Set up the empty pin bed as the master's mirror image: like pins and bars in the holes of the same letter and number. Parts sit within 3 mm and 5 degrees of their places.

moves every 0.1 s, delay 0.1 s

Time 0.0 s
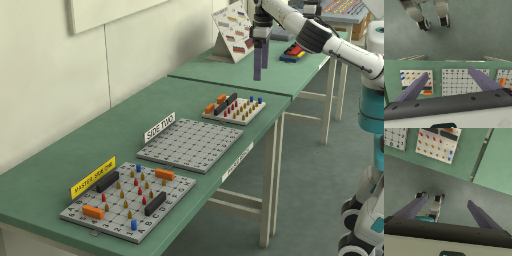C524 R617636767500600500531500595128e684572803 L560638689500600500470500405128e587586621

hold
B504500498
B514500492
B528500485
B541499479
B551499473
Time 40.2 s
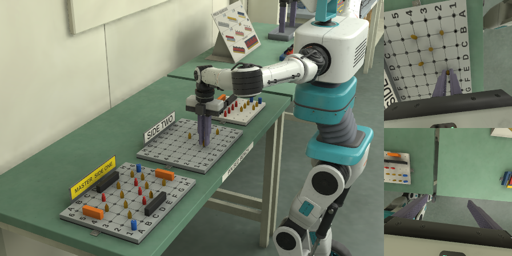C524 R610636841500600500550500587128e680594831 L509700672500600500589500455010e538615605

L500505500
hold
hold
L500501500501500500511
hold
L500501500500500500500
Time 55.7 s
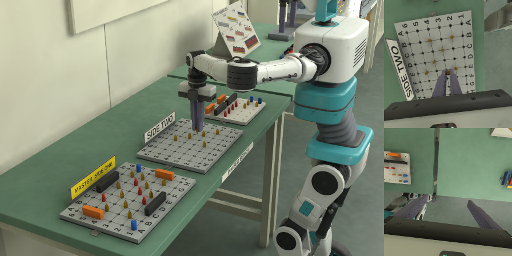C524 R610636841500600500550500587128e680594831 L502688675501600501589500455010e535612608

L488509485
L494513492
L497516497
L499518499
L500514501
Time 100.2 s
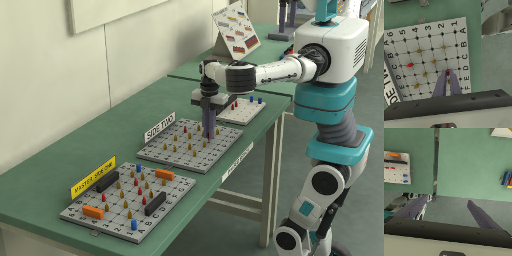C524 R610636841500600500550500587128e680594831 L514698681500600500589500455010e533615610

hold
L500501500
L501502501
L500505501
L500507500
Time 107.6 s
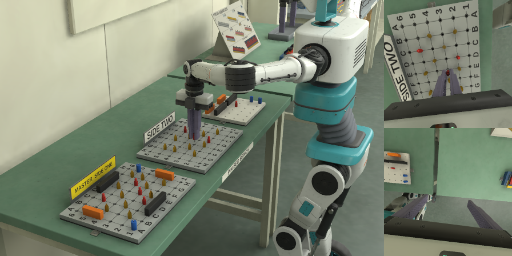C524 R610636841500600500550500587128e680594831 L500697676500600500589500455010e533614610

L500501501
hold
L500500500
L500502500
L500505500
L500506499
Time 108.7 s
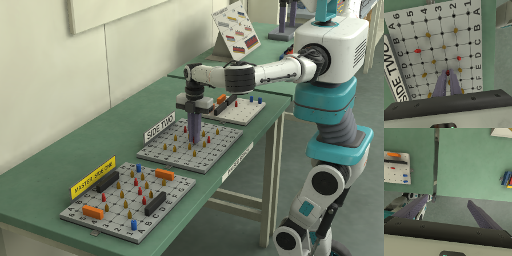C524 R610636841500600500550500587128e680594831 L500699676499600500589501455010e533615610

L500506500
hold
hold
L500501500500500499511
hold
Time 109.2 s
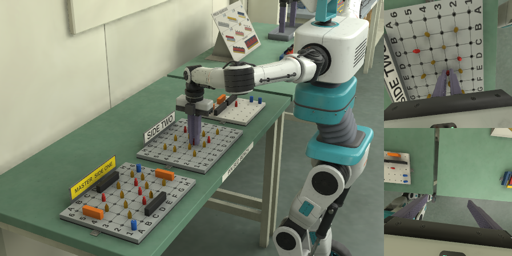C524 R610636841500600500550500587128e680594831 L500701676500600500589500455010e532615611

L500501500500500500500
hold
hold
hold
L500498500
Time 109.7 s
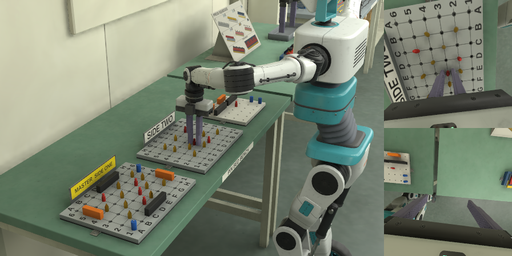C524 R610636841500600500550500587128e680594831 L500702676500600500589500455021e532615611

L500488500
L501478501
L504476509
L509479519
L516486533e486488522
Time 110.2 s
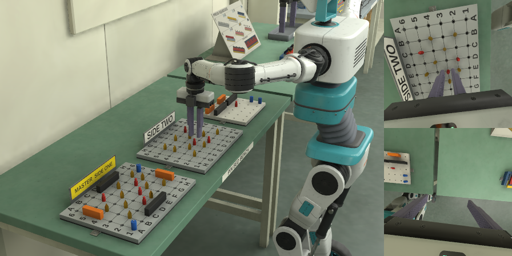C524 R610636841500600500550500587128e680594831 L501693679500600500589500455021e533614611

L522493545e481487531
L526497550e479490539
L526499551e481490541
L525500550
L525500550
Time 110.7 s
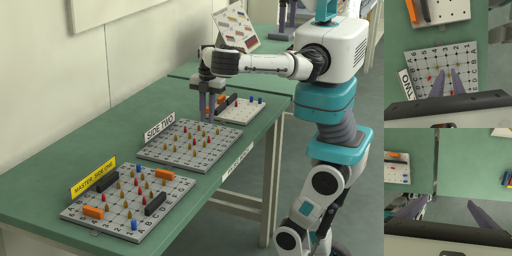C524 R610636841500600500550500587128e680594831 L514690703500600499589500455021e523608628

L525500550
L525500550
L526500550e496494553
L526500551
L525500551
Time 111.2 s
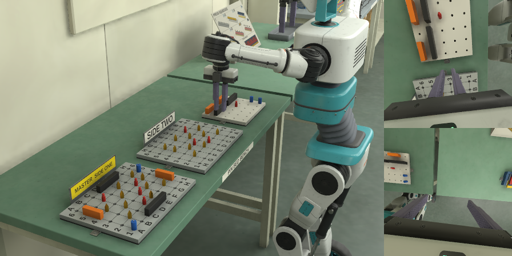C524 R609636841500600500550500587128e680594831 L528690731500600499589500455021e518605656

L525500550
L525500550
L525500549
L523502545
L519504538
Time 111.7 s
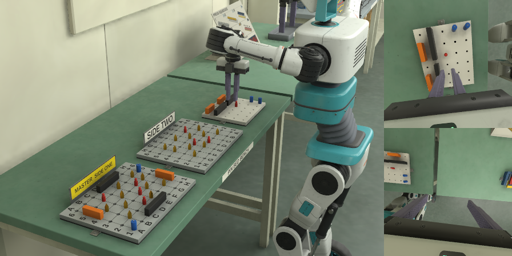C524 R610636841500600500550500587128e680594831 L542690758500600499589500455021e522606685

L512507525
L505510512
L501516504
L500520501
L499519500
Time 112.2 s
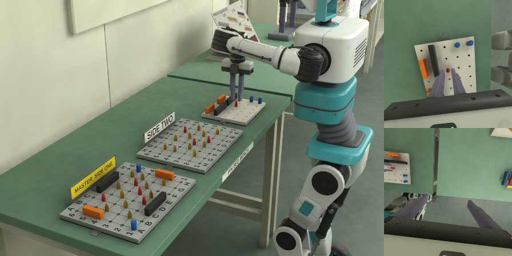C524 R610636841500600500550500587128e680594831 L547696767500600500589500455021e527610697

L499514500
L500507500e501500502
L500502500
hold
hold
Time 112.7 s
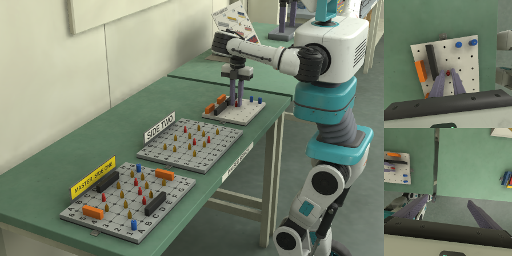C524 R610636841500600500550500587128e680594831 L546701768500600500589500455021e527613698

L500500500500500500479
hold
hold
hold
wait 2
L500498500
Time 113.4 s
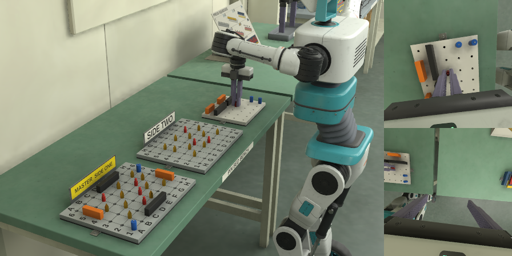C524 R610636841500600500550500587128e680594831 L546701768500600500589500455010e527613698

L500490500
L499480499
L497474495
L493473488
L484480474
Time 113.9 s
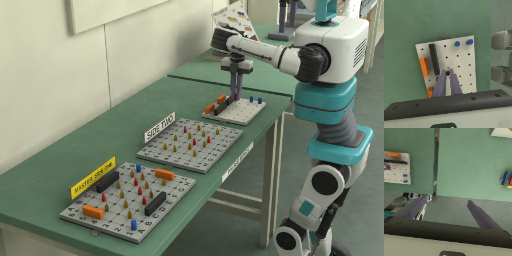C524 R610636841500600500550500587128e680594831 L545692766500600500589500455012e527609696

L475488461
L471495454
L471499453
L472500454
L472500454e494499452
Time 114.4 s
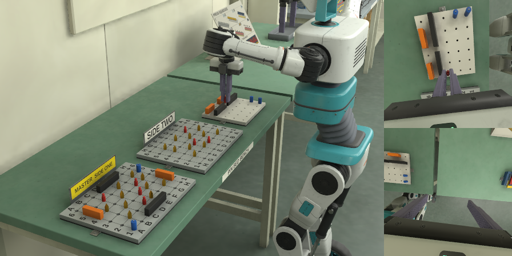C524 R610636841500600500550500587128e680594831 L532688744500600501589500455010e519605674

L471501454e498497454
L472500454
L472500454
L471500454
L472501454
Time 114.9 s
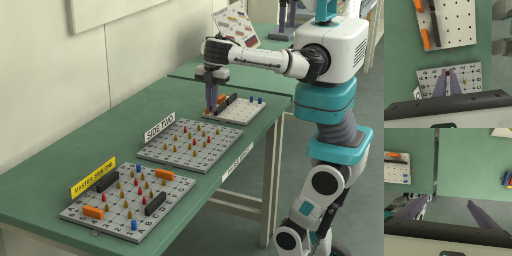C524 R610636841500600500550500587128e680594831 L516688719500600501589500455010e518605647

L472500455
L471500454
L471500454e513504467
L471500454e514503470
L472500455
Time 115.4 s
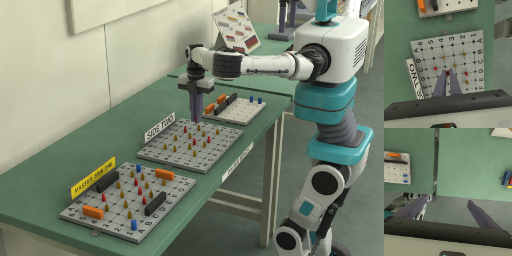C524 R610636841500600500550500587128e680594831 L499688691500600501589500455010e526609622

L474501458
L477502463
L482504471
L487506480
L493511488
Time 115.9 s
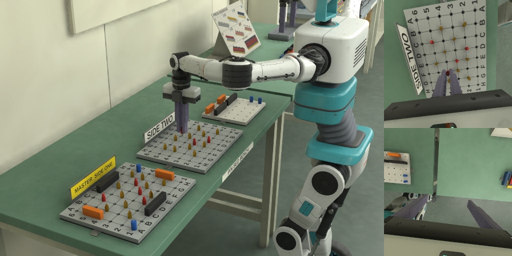C524 R610636841500600500550500587128e680594831 L488689674500600500589500455010e531612613

L496515494
L498517498
L500517500
L500511501
hold
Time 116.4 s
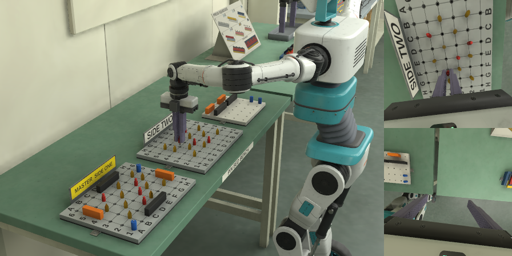C524 R610636841500600500550500587128e680594831 L487697672500600500589500455010e531615613

hold
L500499500
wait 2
L500503500
L500506500
L500506499
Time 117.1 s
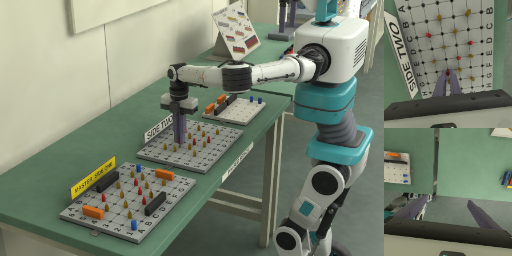C524 R610636841500600500550500587128e680594831 L487698672500600500589500455010e531615613

L501503499
L501502500
L501502501
L500505500
L500507500
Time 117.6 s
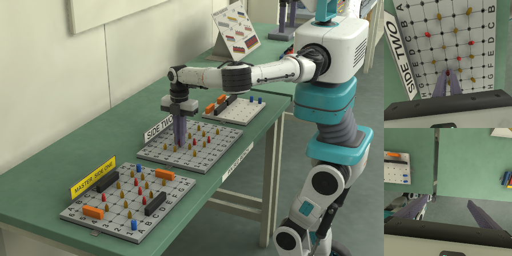C524 R610636841500600500550500587128e680594831 L487700672500600500589500455010e531616613

hold
L500501500
hold
hold
L500501500500500500511
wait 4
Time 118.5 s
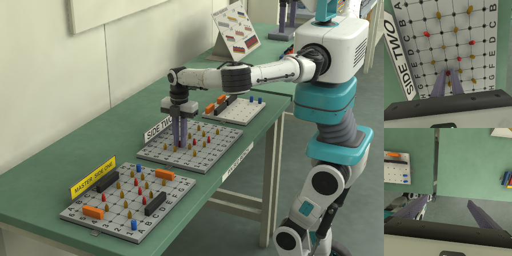C524 R610636841500600500550500587128e680594831 L487701672500600500589500455021e530616613

hold
L500493500
L500483500e502493498
L503476504e501489500
L509477510e500493501
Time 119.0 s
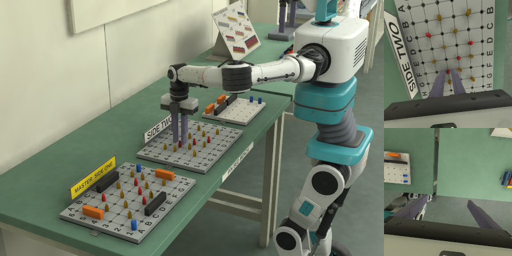C524 R609636841500600500550500587128e680594831 L487697672500600500589500455021e531615613

L518483521500500500504e496494507
L527490533
L533495541
L535499543
L535500542
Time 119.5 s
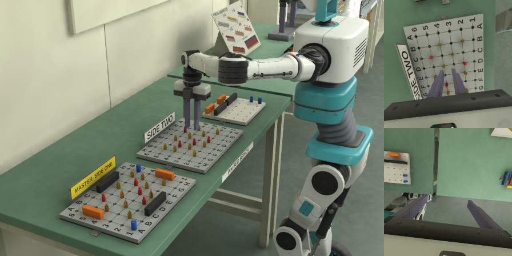C524 R610636841500600500550500587128e680594831 L500690688499600500589501455025e528611617

L535500542e486492531
L535500543e486492536
L535500543e487493539
L535500542e489493540
L535500542e491494543
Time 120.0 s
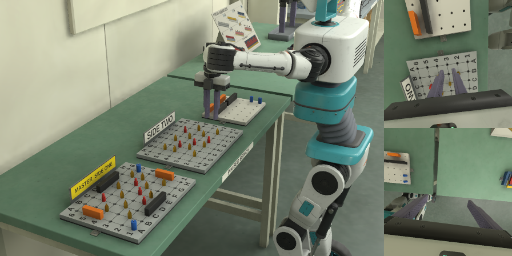C524 R610636841500600500550500587128e680594831 L519690711499600500589500455025e521607636

L535500542e493497544
L535500543e496497546
L535500542e500496549
L535499542e503497549
L534499542e506499549
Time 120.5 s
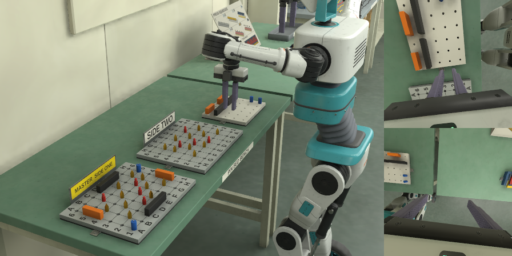C524 R610636841500600500550500587128e680594831 L538690734499600500589500455025e518604662

L534500543e510500550
L535500543e514501550
L535500542e517502547
L534500542501500499500e520503545
L534500542
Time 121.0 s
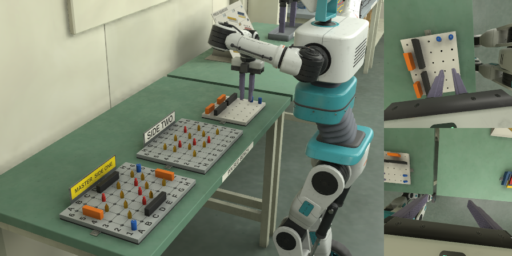C524 R610636841500600500550500587128e680594831 L557690757500600500589500455025e524604689

L533501540
L530503536
L522505527
L512508515
L504513506
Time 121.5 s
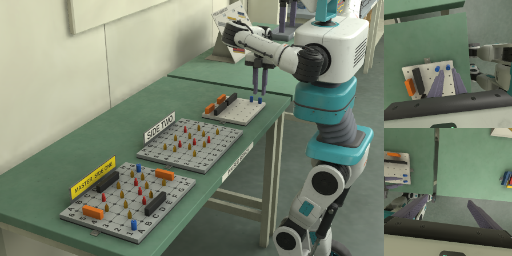C524 R610636841500600500550500587128e680594831 L573692776500600500589499455025e537608710

L500519502
L500520501
L500517500
L500511500
hold
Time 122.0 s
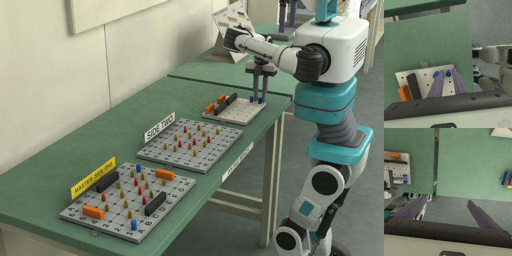C524 R610636841500600500550500587128e680594831 L573701777500600500589500455025e539613713

hold
hold
L500500500500500500475
hold
hold
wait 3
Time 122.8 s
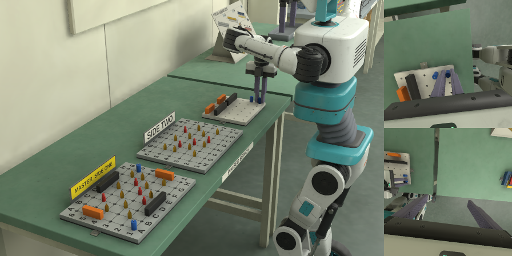C524 R610636841500600500550500587128e680594831 L573701777500600500589500455015e539613713

L499494500
L499484500
L498476497
L497472493
L491476482
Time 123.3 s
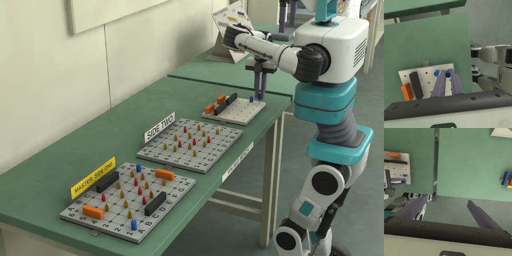C524 R610636841500600500550500587128e680594831 L573695776500600500589500455014e538610711

L484485467
L479492458
L477497455
L477500455
L478501455
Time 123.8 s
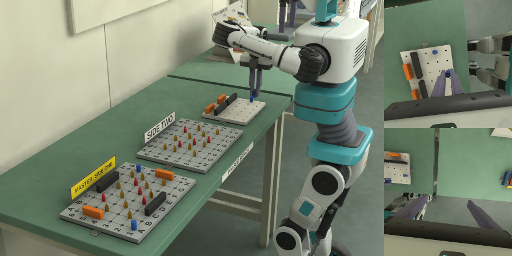C524 R609636841500600500550500587128e680594831 L564687759500600501589500455014e527604694

L477501455e485494455
L477501455
L478500455
L478500455
L477500456
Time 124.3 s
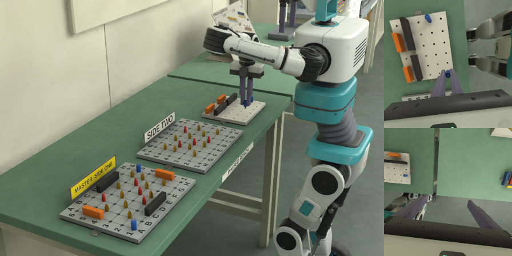C524 R610636841500600500550500587128e680594831 L552688734501600501589500455014e519602668

L477500456
L479500457e506502452
L481501461
L484503468
L488505476
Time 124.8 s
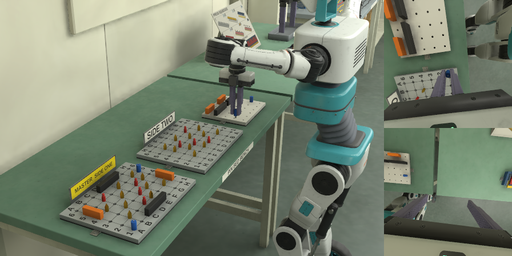C524 R610636841500600500550500587128e680595831 L540688711501600501589500455014e520604639

L492509484
L495513491
L498517496
L499518499
L500514501
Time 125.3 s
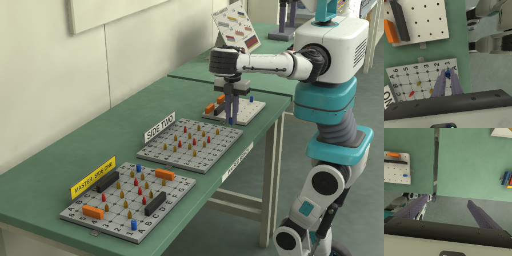C524 R610636841500600500550500587128e680594831 L536694703501600500589500455014e522609631

L500506500500500501500
L500501500
hold
hold
L500503500
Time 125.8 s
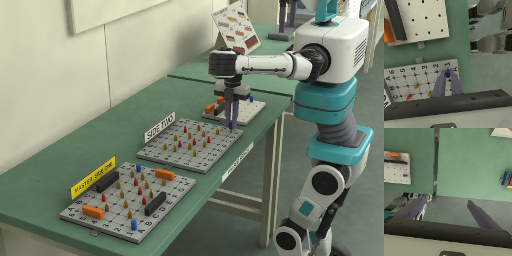C524 R610636841500600500550500587128e680594831 L536697703500600500589500455014e521610632

L501506500
L501505500
L500502500
L500502500
L501502500
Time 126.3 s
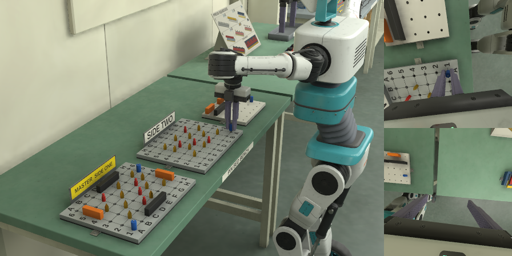C524 R610636841500600500550500587128e680594831 L536699703500600500589500455014e521611632

L500505500e499498502
L500507500
hold
hold
hold
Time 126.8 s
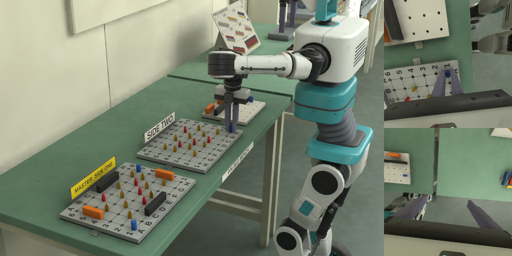C524 R610636841500600500550500587128e680594831 L536701703500600500589500455014e521611633

L500501500500500500511
hold
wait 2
L500493500
L500482500
L501476505
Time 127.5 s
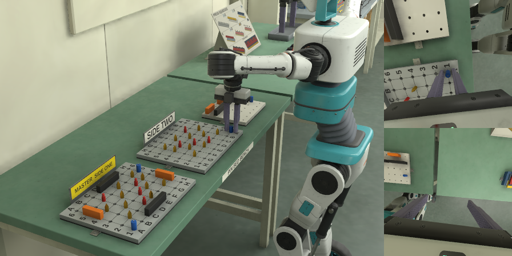C524 R610636841500600500550500587128e680594831 L536700703500600500589500455025e521611633

L504477512
L509483525
L514490538
L517496547e492491556
L518499549e496493558
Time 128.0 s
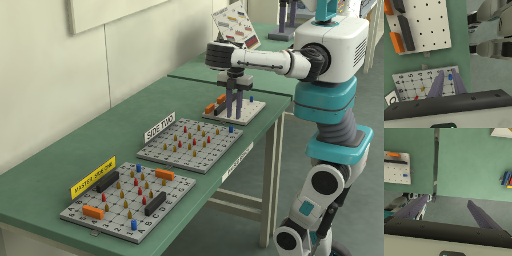C524 R610636841500600500550500587128e680594831 L540690713499600500589500455025e519606643

L517499549e500497555
L517500549e503500552
L517500549e507500551
L518500549
L518500548
